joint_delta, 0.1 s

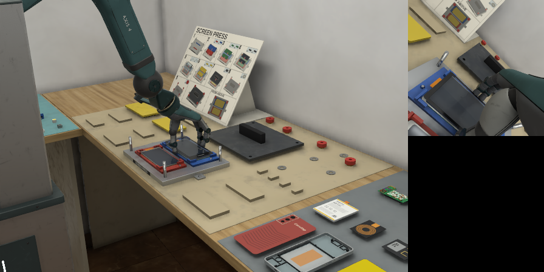R joints 89 49 111 -18 0, 83 -554 35, 0 -2 -100, 1 -100 2, 68, tips 15 5 124, 21 89 126, 4 88 125. Torso joints 689. Base. Camera -1055 80 568, 80 -48 -36, -53 -85 -3

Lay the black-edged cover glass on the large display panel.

R499501501498501485t500502500i500499500m500498500
